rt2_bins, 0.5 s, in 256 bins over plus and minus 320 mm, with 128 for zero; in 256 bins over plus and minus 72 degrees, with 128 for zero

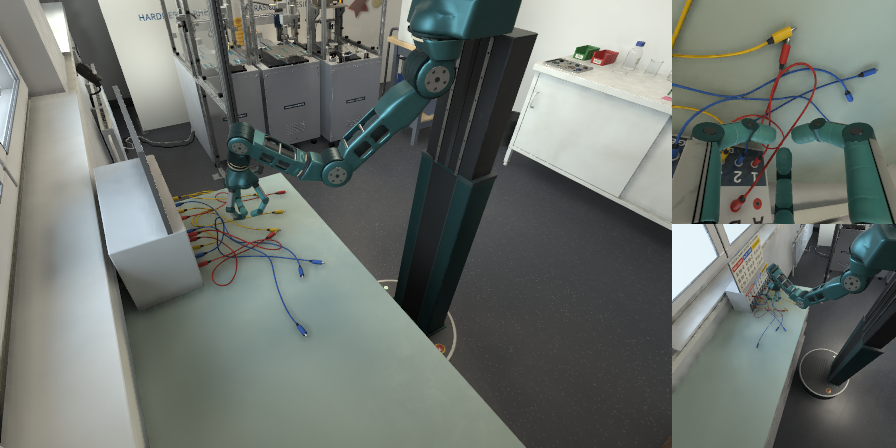R 550 -149 119, 7 33 -94, -8 94 32, 21, tips 0 -19 137, 16 9 137, -16 9 137. Base. Camera 753 685 792, -40 -65 -64, -86 50 2

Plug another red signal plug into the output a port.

0 117 128 107 115 174 193 219 128 128 128 128 128 128 128 128 128 128 128 128
